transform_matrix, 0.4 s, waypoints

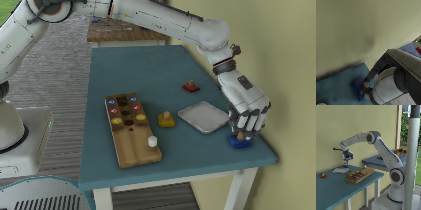R 805 -174 40, 2 -3 -100, 52 -85 3, 3, tips 22 48 176, 22 83 178, 9 62 98, -14 57 88, -30 57 79. Base. Camera 445 -684 489, 16 83 -54, 98 -18 3
matrix: 0.855 0.519 0.017 0.805 0.519 -0.854 -0.028 -0.174 0.000 0.032 -0.999 0.040; gripper: 0.003; thumb: 0.022 0.048 0.176; index: 0.022 0.083 0.178; middle: 0.009 0.062 0.098; ring: -0.014 0.057 0.088; little: -0.030 0.057 0.079
base: 0.000 0.000 0.000

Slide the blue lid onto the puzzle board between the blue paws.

matrix: 0.841 0.541 0.021 0.800 0.541 -0.840 -0.034 -0.174 -0.001 0.041 -0.999 0.055; gripper: 0.000; thumb: 0.023 0.056 0.173; index: 0.023 0.076 0.176; middle: 0.009 0.062 0.092; ring: -0.014 0.058 0.082; little: -0.029 0.058 0.075
